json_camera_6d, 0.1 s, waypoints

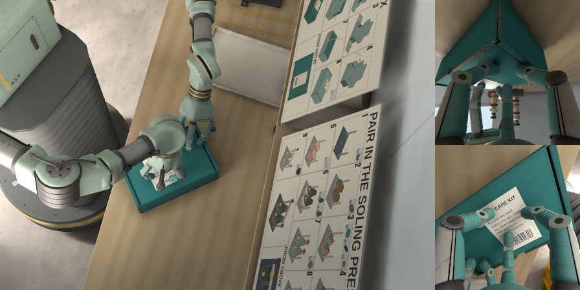R -151 72 1565, -13 42 90, -82 -56 14, 45, tips 0 -30 146, 28 16 147, -25 16 146. L -72 -10 1596, -16 80 57, 93 -7 35, 31, tips 0 23 146, 20 -11 146, -21 -12 147. Base. Camera 1593, 4 -35 -94
{"right": {"position": [-0.151, 0.072, 1.565], "rotation": [-0.564, 0.714, -0.416, -0.816, -0.561, 0.143], "gripper": 0.045, "thumb": [0.000, -0.030, 0.146], "index": [0.028, 0.016, 0.147], "middle": [-0.025, 0.016, 0.146]}, "left": {"position": [-0.072, -0.010, 1.596], "rotation": [-0.319, -0.592, 0.740, 0.935, -0.066, 0.350], "gripper": 0.031, "thumb": [0.000, 0.023, 0.146], "index": [0.020, -0.011, 0.146], "middle": [-0.021, -0.012, 0.147]}, "base": [0.000, 0.000, 0.000]}

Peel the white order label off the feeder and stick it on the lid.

{"right": {"position": [-0.138, 0.063, 1.579], "rotation": [-0.566, 0.722, -0.398, -0.813, -0.568, 0.127], "gripper": 0.053, "thumb": [0.000, -0.036, 0.148], "index": [0.028, 0.016, 0.147], "middle": [-0.032, 0.017, 0.148]}, "left": {"position": [-0.073, -0.006, 1.609], "rotation": [-0.317, -0.609, 0.727, 0.932, -0.057, 0.359], "gripper": 0.050, "thumb": [0.000, 0.040, 0.151], "index": [0.031, -0.013, 0.149], "middle": [-0.021, -0.012, 0.147]}, "base": [0.000, -0.001, 0.000]}
